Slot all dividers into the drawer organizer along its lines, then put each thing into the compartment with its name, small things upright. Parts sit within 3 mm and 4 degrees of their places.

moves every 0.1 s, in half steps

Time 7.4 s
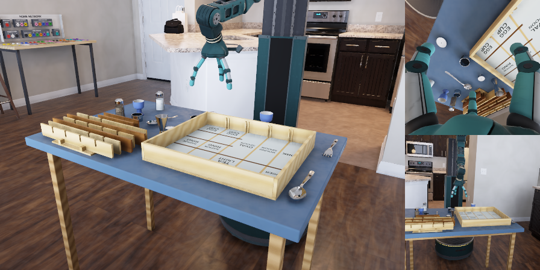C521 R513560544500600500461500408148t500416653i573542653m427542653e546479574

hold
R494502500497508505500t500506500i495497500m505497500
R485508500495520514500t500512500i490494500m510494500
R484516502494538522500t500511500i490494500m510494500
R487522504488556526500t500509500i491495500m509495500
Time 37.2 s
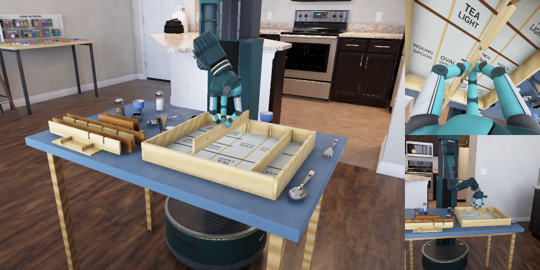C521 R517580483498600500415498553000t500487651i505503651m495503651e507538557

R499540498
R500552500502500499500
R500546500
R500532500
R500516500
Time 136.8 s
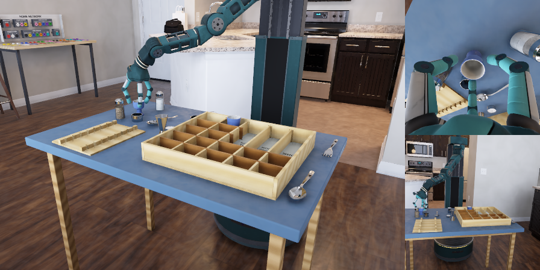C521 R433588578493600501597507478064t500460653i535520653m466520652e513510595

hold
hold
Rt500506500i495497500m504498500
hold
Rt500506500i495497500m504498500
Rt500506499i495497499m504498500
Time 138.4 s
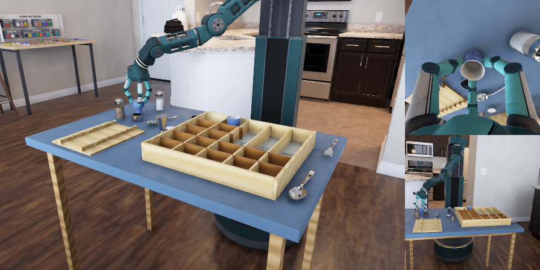C521 R434587578493600501597507478042t500471652i526515652m475514652e514510595

R510470491502502499500m512493495
R529464476502506499500
R556466454503510497500
R581472432503514495500
R599478421503516497500
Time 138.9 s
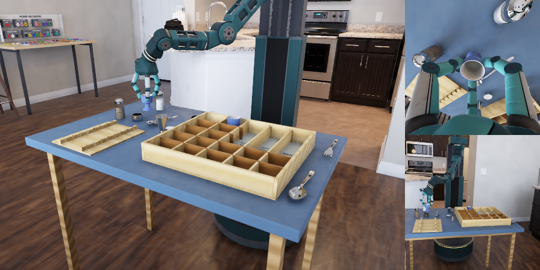C521 R447579567495600504595506470042t500471652i526515652m475514652e523518591

R605480421503516497500
R605480423503514497500
R606480425502514499500
R609480429500514500500
R611478430500514500500
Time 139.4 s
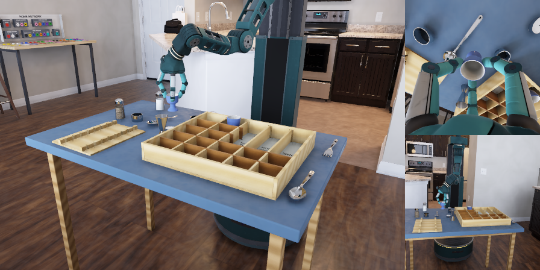C521 R475574548495600505590506458042t500471652i526515652m475514652e539526583

R612478432500512500500
R612480434498512501500
R611482436498512501500i485493495
R606488442498510501500i485493495
R591498452498508501500i485493495
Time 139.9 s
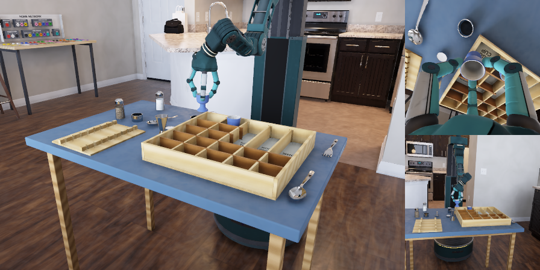C521 R504570532494600504586507449042t500471652i526515652m475514652e553528577

R564510468498506501500i485493494
R536514482i485493494
R515508494t500512496i485493494m512494496
Ri485493494
Ri485494494
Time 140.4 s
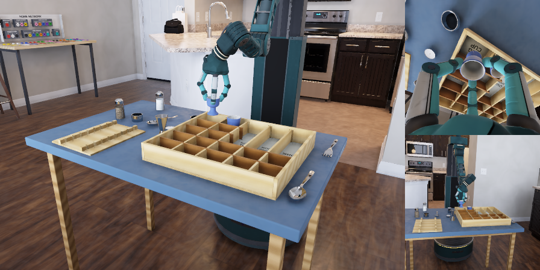C521 R511572528494600504585507447042t500471652i526515652m475514652e557528575

Ri485494494
Ri485494494
R499498498i485494494
Ri485494494
Ri485494494
Ri485494494
Ri485494494
Ri485494494
R500502500i485494494
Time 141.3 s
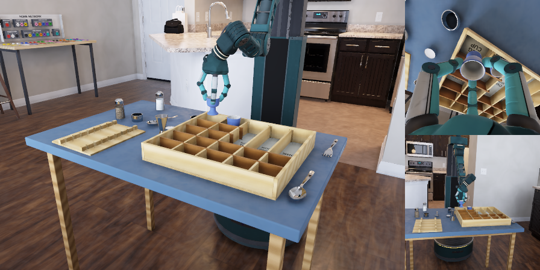C521 R511571528494600504585507447042t500471652i526515652m475514652e557528575

R500514500i485495494
R502530501i484495494
R502546501500502500500i484495494
R500552500i484495494m512494495
R500546500i484495494m512494495
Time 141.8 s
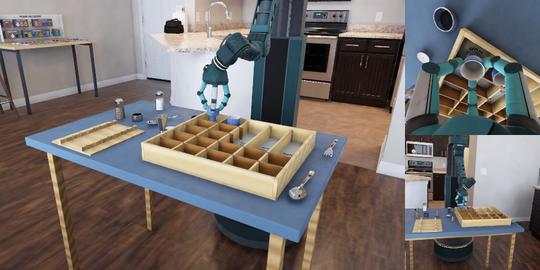C521 R511582528494600504584507446042t500471652i526515652m475514652e557529576

R500534500i484495494m512494495
R500526500i484495494
R500520500i484495494
R501510502i484495494
Ri484495494
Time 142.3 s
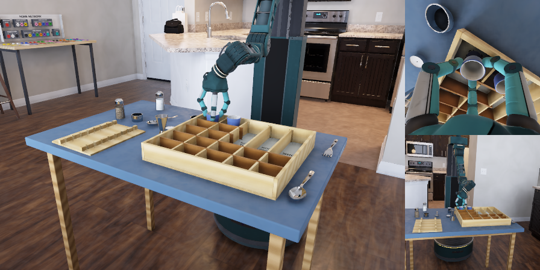C521 R511587528494600504584507446042t500471652i526515652m475514652e557529576

Ri484495495m512494496
Ri484495495m512494496
Ri484495494m512494495
Ri484495494m513494496
R500502500i484495494m513494496
Ri484495494m513494495
R501502502i484496494m513494495
Ri484496494m513494495
Ri484496494m513494495
Ri484496494m513494495
Rt500506498i492498498m507497498
Rt500499500i500500501m501500500
Ri501500500m499500500
Rt500499500i501501500m499501500
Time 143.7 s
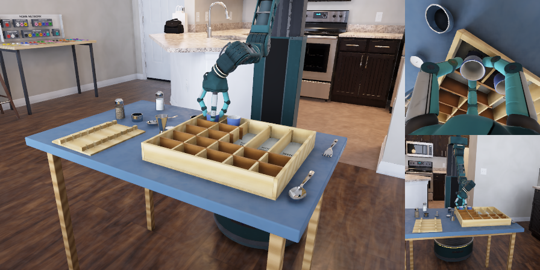C521 R511587528494600504584507446045t500470653i527516653m474515652e557529577

Rt500498500i502501500m498501500
Rt500497500i502501500m498501500
Rt500494500i504502500m495503500
Rm494504500
Ri504502500m493504501
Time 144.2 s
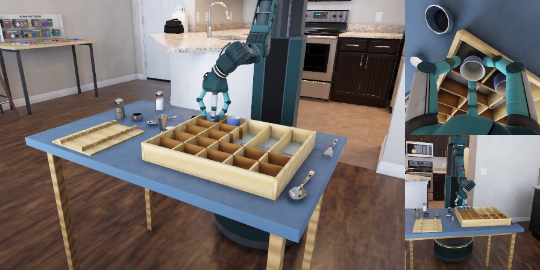C521 R511587529494600504584507446052t500464653i529517652m471516652e557529577

Ri505503500m493504501
R499494498m493504501
R499482498i505503501
R500472500m497502501
R500466500i501500500m502499500
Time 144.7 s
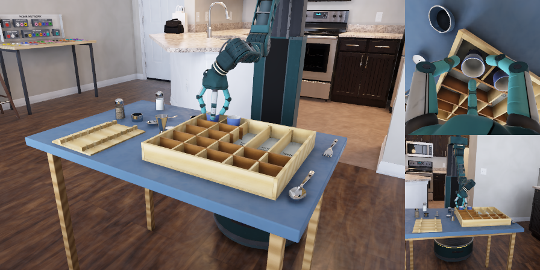C521 R511584528494600504584507446061t500463653i534520653m465520652e557529577

R501472502i498499500m503498500
R500486500
hold
hold
hold
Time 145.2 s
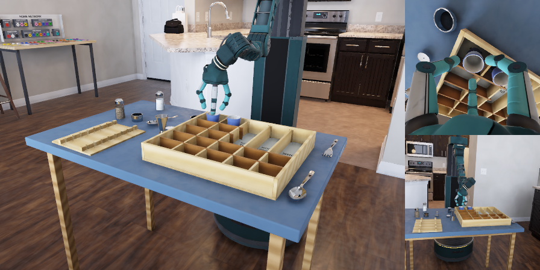C521 R511580528494600504584507446058t500463653i532518653m467519652e557529576

Rt500493502i506503502m495503502
Rt500479504i519511504m481511504
Rt500463502i532519502m468518502
Rt500464499i533519498m467519498
Rt500475496i523513496m477513496
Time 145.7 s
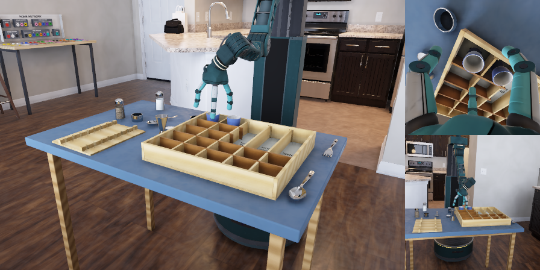C521 R511580528494600504584507446136t500423655i566538655m434538655e557529576

Rt500488497
Rt500495498
hold
hold
R492496494489512499500t500509500i497498500m503498500
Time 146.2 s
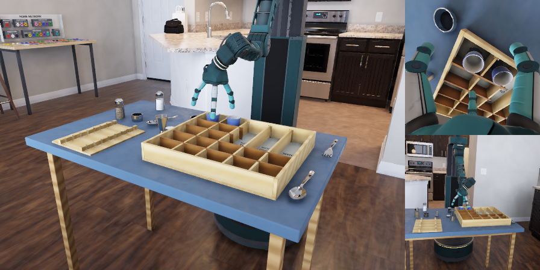C521 R511580528494600503584507446148t500416652i572542653m427542653e557529576

R485490490476528496500t500513500i492496500m508495500
R473468491465544493500t500511500i491495500m509495500
R465454495456554491500t500508499i491495499m509495499
R451474503452564492500i491495499m509495499
R442508514457570493500t500504500i491495500m509495500
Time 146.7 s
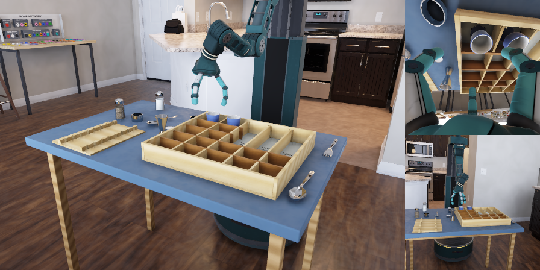C521 R502574526493595470550477416118t500432652i558534652m442534652e552530580

R436532522461574494500t500505500i490494500m510494500
R437540526467576493500t500507500i490494500m510494500
R444536530472580489500t500508500i490494500m510494500
R451526532478580487500t500508500i490494500m510494500
R458516534481580484500t500508500i490494498m510494498
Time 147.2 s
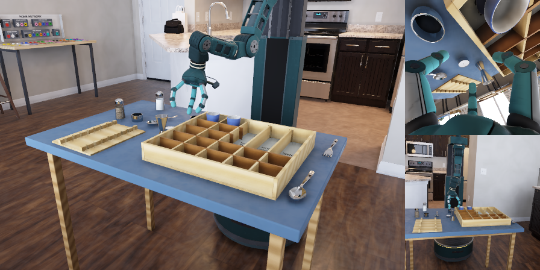C521 R486582533474586457482452414088t500443652i543525653m457525653e546531588

R460510536483582482500t500508500i490494494m510494494
R463512539484582480500t500508500i490494489m510494489
R463514539485580477500t500510499i489494486m511494486
R462514542485580477500t500512493i490494490m510494490
R465516545487580477500t500512490i491495495m510494495
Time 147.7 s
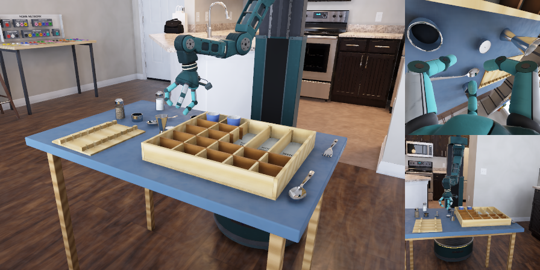C521 R476586544463588469422452459051t500459648i526515637m474515637e539529591

R467516546489580476500t500512487i492496499m508495499
R469514546489580476500t500511490
R469514546489580476500t500509495
R469514546489580474500t500506498
R472514543491576474500t500505500
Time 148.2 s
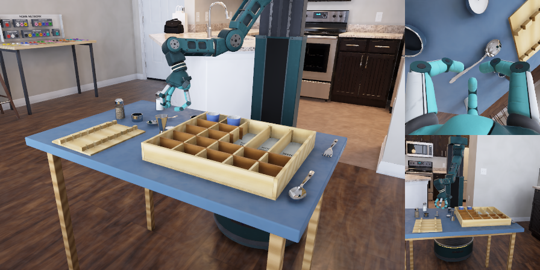C521 R468590557468594487408473528031t500474637i520511637m481511637e531526596

R475516538492570477500t500499501i499500499m500500499
R481520528493552483500t500503500
R486522518495534489500
R492514510496516495500
R499506502m500500501
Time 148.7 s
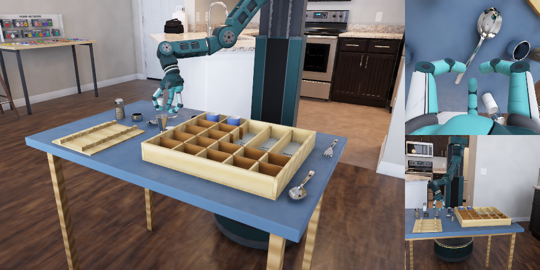C521 R464594562476597492421485560028t500477637i519511636m481511636e525522599

R500500500500500500500
hold
R500502500
R501514502501500502500
R501524502
R502530501
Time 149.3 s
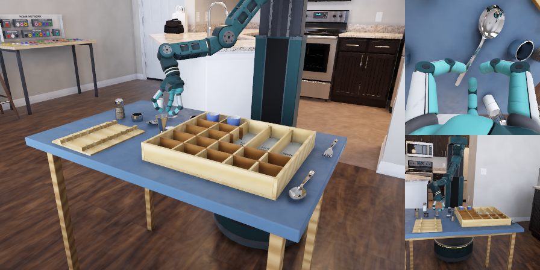C521 R464597563475597493421484560028t500478637i519511636m481511637e525522599

R500528500
R500522500
R500516500
hold
hold
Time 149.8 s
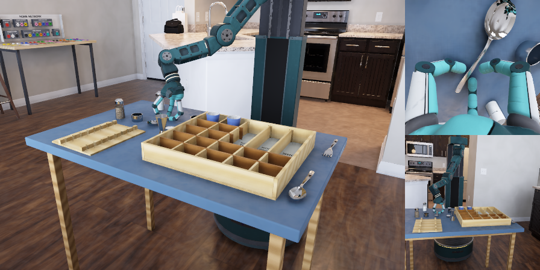C521 R464602563475597493421484560028t500478637i519511636m481511637e523521598

hold
hold
Rt500503500i498499501m503498500
Rt500505500i496498501m505497500
Ri496498500
Rt500504500i495497500m505497500
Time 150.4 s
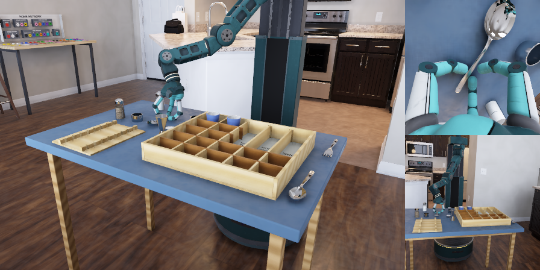C521 R464602563475597493421484560020t500482637i516509637m485509637e523521598

Rt500504500i495497500m505497500
Rt500504500i495497500m505497500
Rt500504500i495497500m505497500
Rt500499500i495497500m505497499
Ri495497500m506497499
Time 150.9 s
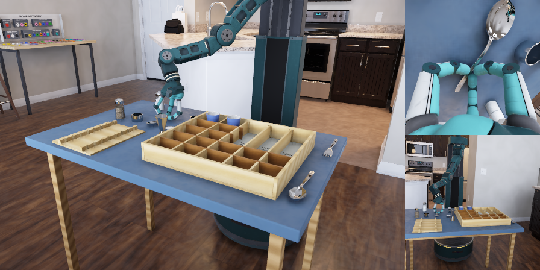C521 R464602563475597493421484560009t500485637i510506637m490506638e523521598

Ri495497499m506497499
Rt500502499i499499499m501499499
Rt500505497i497498496m503498496
R502502499i496498496m504498496
R502488499
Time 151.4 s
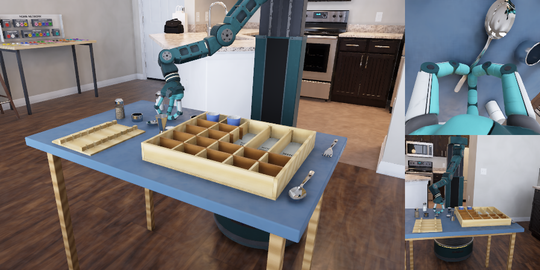C521 R464602563475597493421484560005t500485636i507504637m492504636e523521598

R500474500
R500464500
R500466500
R500478500
hold
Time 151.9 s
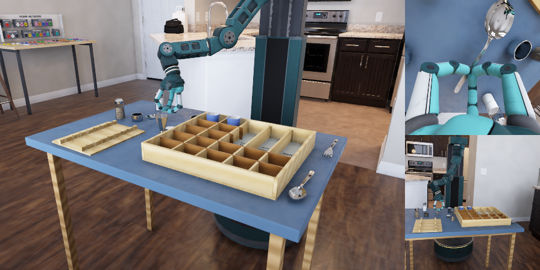C521 R465595563475597493421484560005t500485636i507504637m492504636e526523599

hold
hold
R516494483501502498500
R539488467
R568478454500504494500
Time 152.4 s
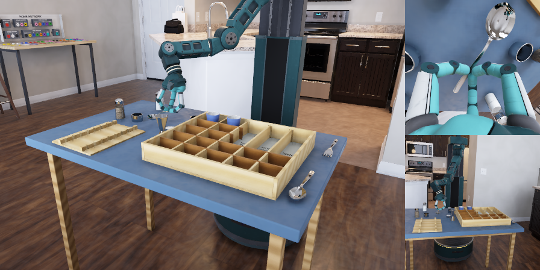C521 R468594559476597494422485560005t500485636i507504637m493504636e529525598

R592468452500508492500
R607462452499510488500
R613462457496512487500
R613462457494512485500
R613464457493510483500
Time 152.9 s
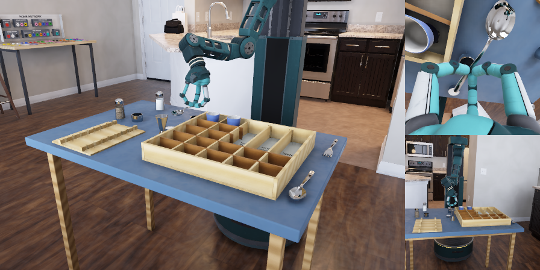C521 R496584547486599493427494568005t500485636i507504637m493504636e546534598

R615466460497506482500
R617468466502504483500
R621472471504500484500
R623476479506498484500
R626482484504494484500
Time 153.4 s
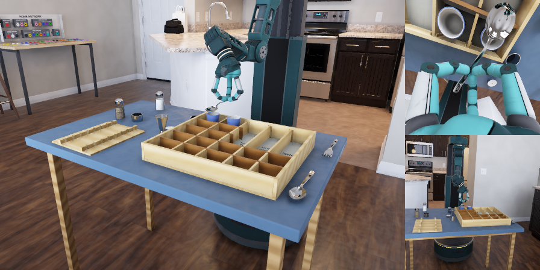C521 R528576539500600496428503569005t500485636i507504637m493504636e559538599

R625488486502492485500
R626494490508488490500
R627496494513484494500
R628500498516480498500
R627502500518478499500
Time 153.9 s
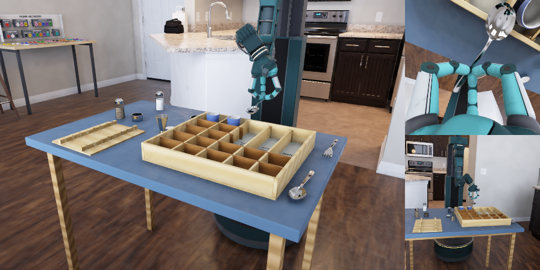C521 R562575537507600505420502560005t500485636i507504637m493504636e569540601

R618502507518480499500
R603498513516486500500
R576494519512490497500
R550492517507494496500
R524494512
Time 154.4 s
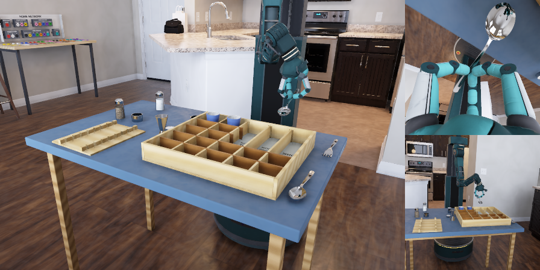C521 R586574541506598519413496550005t500485636i507504637m493504636e574540600

hold
hold
hold
hold
hold
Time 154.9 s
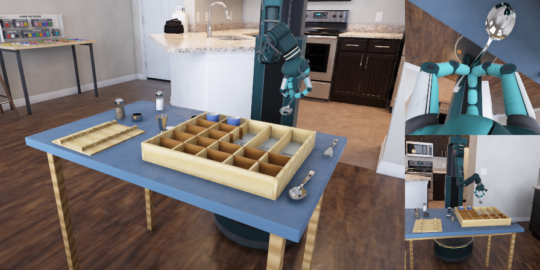C521 R587574541507598519413496550005t500485636i507504637m493504636e574540600

B507500500
B518500500
B531500500
B542500500
B552500500
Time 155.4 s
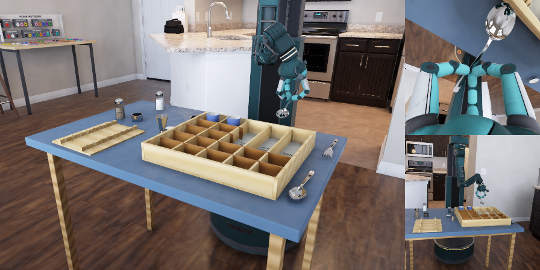C521 R580573529506598519413496550005t500485636i507504637m493504636e569540590

B560500500
B564500500
B565500500
B563500500
B560500500
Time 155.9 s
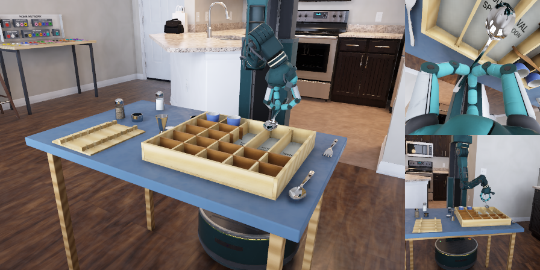C521 R563574500507598519413496550005t500485636i507504637m493504636e552540561

B553500500
B544500500
B532500500
B520500500
B508500500
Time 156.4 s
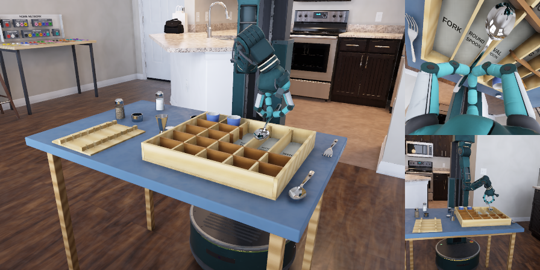C521 R553574483507598520413496550005t500485636i507504637m493504636e541540543

hold
hold
hold
hold
R498504499
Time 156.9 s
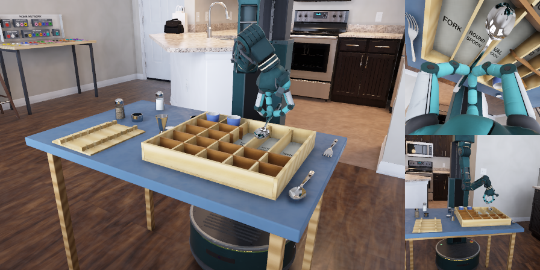C521 R554574484507598519413496550005t500485636i507504637m493504636e541540543

R498516499
R498534501
R498550501
R498560501
R499554498
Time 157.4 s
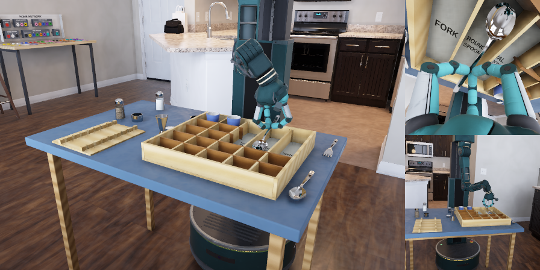C521 R553585484507598520413496550005t500485636i507504637m493504636e541540546

R500542500
R500528500
R500522500
R500512500
hold
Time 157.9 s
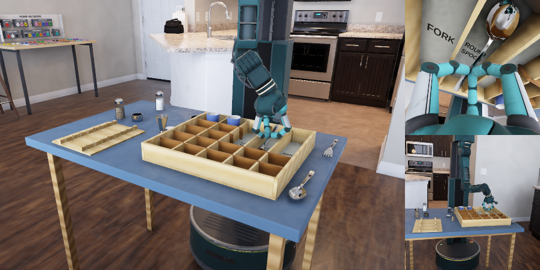C521 R553591484507598519413496550005t500485636i507504636m493504636e542541547

hold
hold
Rt500502499i500500498m501500498
Rt500498500i506503500m495503500
Rt500496500i510505500m491505500
Rt500495500i509505501m490506501
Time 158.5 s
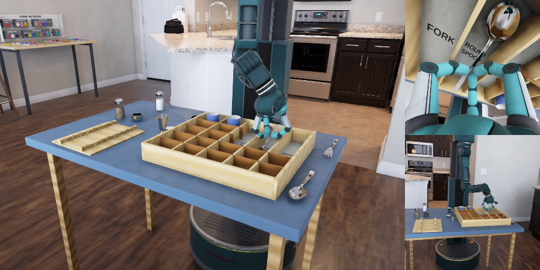C521 R553591484506598519413496550012t500483636i511507636m489506636e542541547

Rm494503501
Rt500499500
hold
R500498500
R506484500
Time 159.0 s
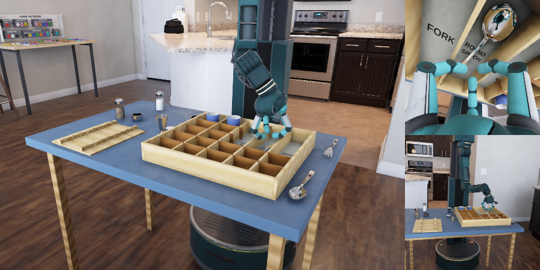C521 R553591484507598519413496550023t500480636i517510637m483510637e542541547

R518470499499500502500
R554466500493500506500
R589472500488500510500
R618484505484502511500
R629496508480502512500
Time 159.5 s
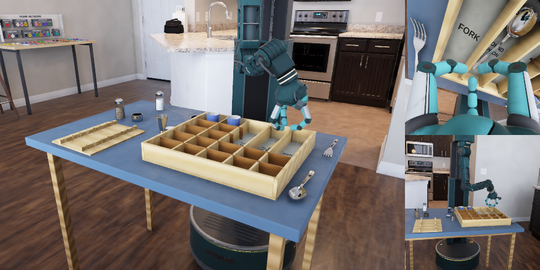C521 R570584484500599512414494551023t500480636i517510637m483510637e545541549

R632504513478502510500
R631510516477502506500
R620524523476504504500
R603540526476504504500
R570548522482502503500
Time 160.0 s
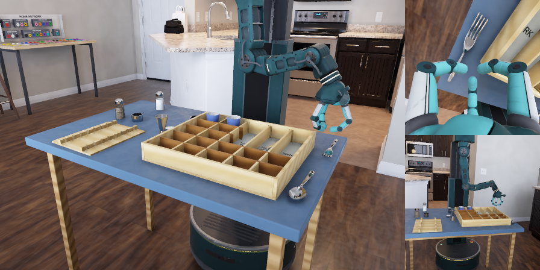C521 R602589488492599491416498554023t500480636i517510637m483510637e549541552

R540544516490500501500
R515528508
hold
hold
hold
